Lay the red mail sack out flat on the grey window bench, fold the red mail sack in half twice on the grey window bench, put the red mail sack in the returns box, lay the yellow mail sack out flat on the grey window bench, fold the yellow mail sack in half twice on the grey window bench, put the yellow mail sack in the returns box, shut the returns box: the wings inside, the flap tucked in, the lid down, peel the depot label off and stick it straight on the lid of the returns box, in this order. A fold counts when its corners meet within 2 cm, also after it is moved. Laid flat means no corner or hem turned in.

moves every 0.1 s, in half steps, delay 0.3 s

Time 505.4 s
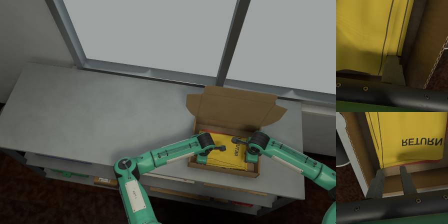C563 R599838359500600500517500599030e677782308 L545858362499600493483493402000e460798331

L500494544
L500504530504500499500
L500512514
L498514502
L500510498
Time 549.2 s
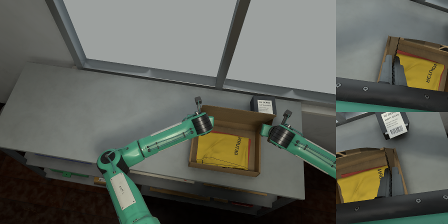C563 R617801376512582556596503474002e689756293 L538801389507582557600497492002e447766322

R494568452535498491500e496560456 L490566451537502493500
R494572456535498491500e491560459 L492570457537502493500
R495574462535498491500e483558464 L493570463535502493500
R496570468533500492500e480554470 L494568469532502496500
R497554478523500493500 L497552476522504497500
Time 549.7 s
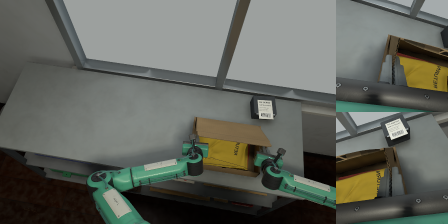C563 R614816361516553583597507477002e690772280 L536816375512553584599494489003e439779304

R500538488513500494500 L498536484514502498500
R501518496504500498500 L499518492504502499500
R502508498
L502502498496502499500
hold
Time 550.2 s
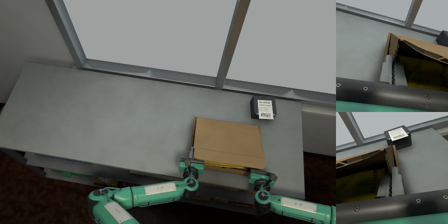C563 R613830355517529594598506480002e686782275 L535829369514529595599494487002e440788295

hold
R500502500496500501516
hold
hold
hold
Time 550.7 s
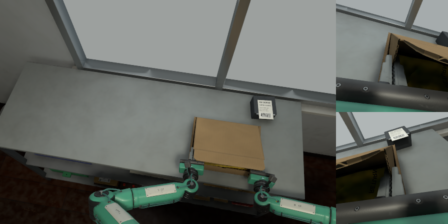C563 R613830355517528594598506480002e686782275 L535829369514529595599494487002e440788295

R502498498
R501494490
R499490478498500498500
R497486460496500497500
R497482448496498497500e515494488
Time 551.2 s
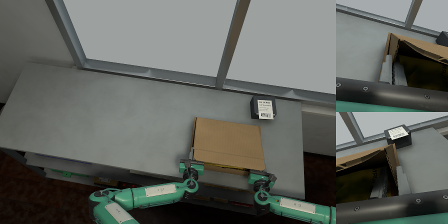C563 R613830355517530594598506480018e686781274 L535829369515529595599494487002e440788295

R513478446494498497500e528482482
R532476451491496495500e541470474
R545476462493488491500e554452467 Le497490508
R549478475496480486503e560440464
R537482487502468482500e556438464
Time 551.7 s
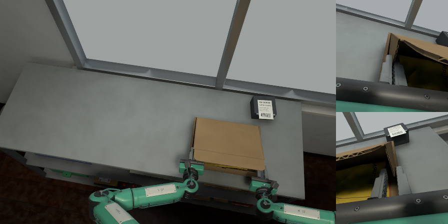C563 R615826344517534592598503481018e693778269 L535829369515529595599494487002e440788295

R521484491507458479505e548440466
R511486493511452476500e542442466
R509488495513450474504e538444465
R507488495515450474500e532448468
R505486495517450476503e526454468
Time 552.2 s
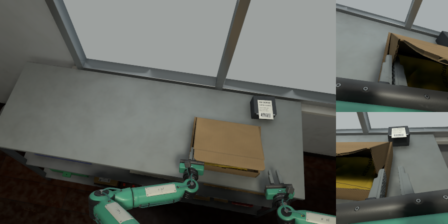C563 R624821339496532595599486509023e707761259 L535829368515529594599494487002e440788296

R503486496519450477500e520462471
R501488496521452479500e516470480
R499488496524452481500e511474491
R498486496526452481500e506476501
R498486498526452483500e504474514
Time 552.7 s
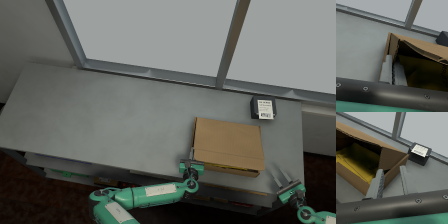C563 R626818338458523588579461547030e714750251 L535829368515529594599494487002e440788296

R496488499526452483500e498474531
R492486499528452486500e494472545
R490484497531452492500
R487486496533452494500
R485486496534452496500
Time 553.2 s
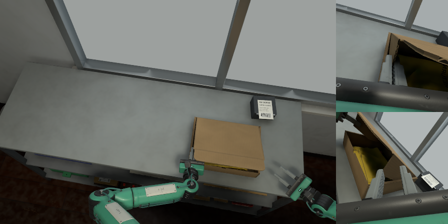C563 R625814338426513566544436563030e715742256 L535829368515529594599494487002e440788296

R486486498532456498500
R486486500530460498500
R490488497522468497500
R492492497514480498500
R496494499508490499500
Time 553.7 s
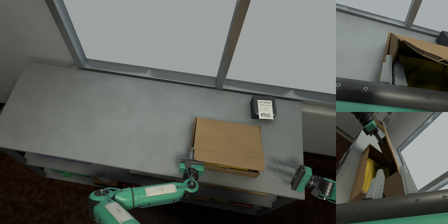C563 R622811337405502530515417553030e709740271 L535829368515529594599494487002e440788296

hold
hold
hold
R488498500
R474496501500500502500
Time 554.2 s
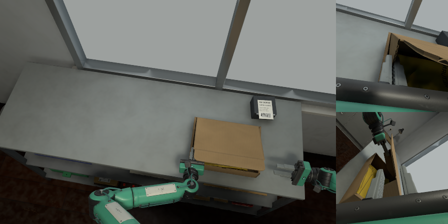C563 R621810337401501517507412546030e708739274 L535829368515529594599494487002e440788296

R458494505
R448494507
R448494507
R454494506
R466496504
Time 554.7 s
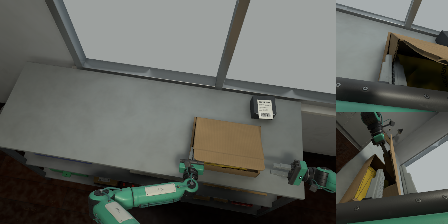C563 R615809338401500517508412546030e706741278 L535829368515529594599494487002e440788296

R480498503
R490498499
hold
hold
R500500498500500500470
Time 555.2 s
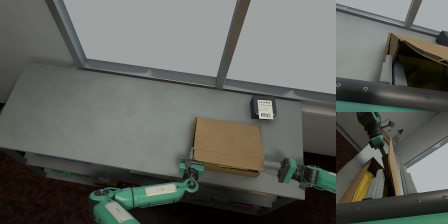C563 R606809340401500517508412546030e703742281 L535829368515529594599494486002e440788296

hold
hold
hold
hold
hold
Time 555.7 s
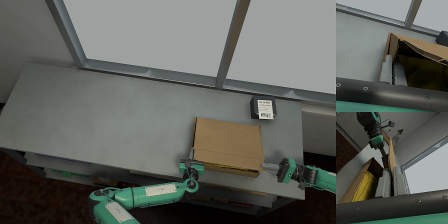C563 R606809340401500517508412547002e703742281 L535829368515530594599494486002e440788296

L498500498498502500516
hold
hold
hold
L497496494
L496494486498500500500
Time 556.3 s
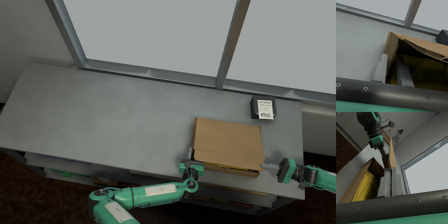C563 R606809340401500517508412547002e703742281 L535830368515530594599494486018e440787296

L492488471
L488484455498502502500
L477480451499504504500
L460478459495504507500e458468487
L451472480489502507500e453452498
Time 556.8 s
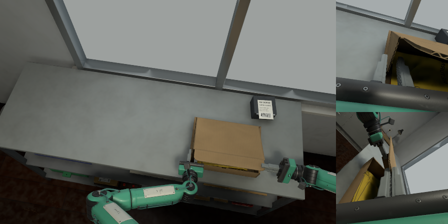C563 R606809340401500517508412547002e703742281 L533828363516532593599495485018e437786293

L451464508481502509500e455440510
L466456533473502508497e471438528
L488446550465500509500e491440552
R500498498 L513448557459500507495
L536456558459500507500
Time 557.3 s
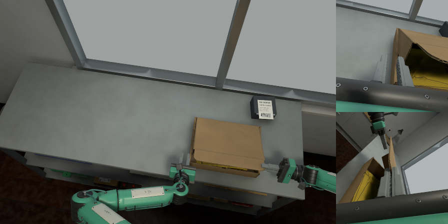C563 R606809340401500517508412547002e703742281 L522819361516546587598499483017e425773294

L555472553463500507497
L571490549464500505500
L581504546468500504500
L585508545470500504500e598500574
L586514541472500504492e604498567
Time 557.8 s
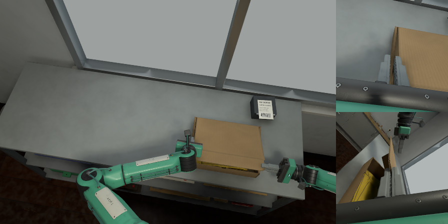C563 R606809340401500517508412547002e703742281 L533811377512575565599500483008e438767314

L587518535474500505500
L590526523478500503500
L592532510482500502500
R499502496502500500500 L585538499486500502500
R499506494508500499500 L574536492490502501500e582512513
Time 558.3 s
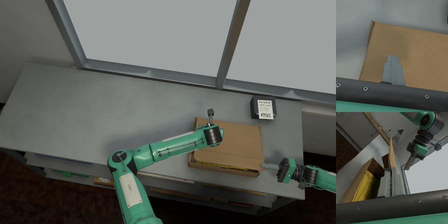C563 R606809340401500517508412546002e704742281 L557815387508589545599500483000e466768330

R497514492518500498500 L553534489492500501500e559508506
R496524488529500494500 L531530488496500501500
R496532486537500493500 L510526487
R494534485541500493500 L498522486
R494530487537500491500 L494518487
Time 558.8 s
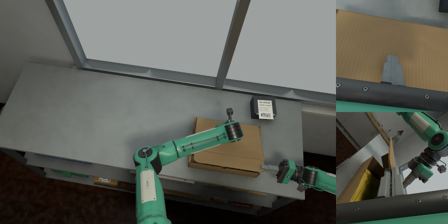C563 R606812339401499517506406535002e703745280 L575825386506593536598500483000e485771333

R497520490528500494500 L495512491
R497510494518500496500
hold
R498498498 L498500498
hold
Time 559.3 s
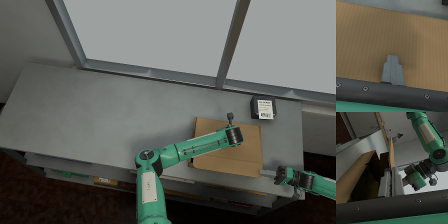C563 R605819336401499517502400509002e702751278 L575830384507593536598500482000e485774331

hold
hold
hold
R496496499
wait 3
R498500498510500497500
R498504498518500496500e495502507
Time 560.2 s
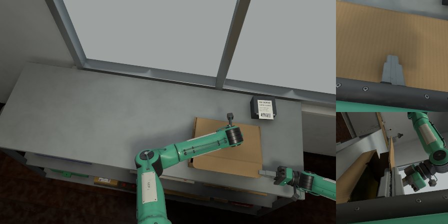C563 R605819336401500517502400508002e702751278 L575830384507593536598500482000e485774331

R498508498529500494500e490502515
R496510501539500493500e490504513 L496496499500498500500
R498514502545500490500
R498514502547500490500e493512505 L498498496502500500500
R498514502547500490500e491508509 L498498496
R499514504547500490500e491510507
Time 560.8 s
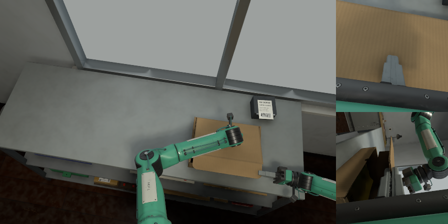C563 R605821336401499516498401486002e701752280 L575830384506593536599500483000e485774331

R499512506547500490500e488506514
R499512506547500490500e488506514
R499512508547500490500e491512507
R499512506547500490500e491510507
R499510508547500490500e488504514 L498498498
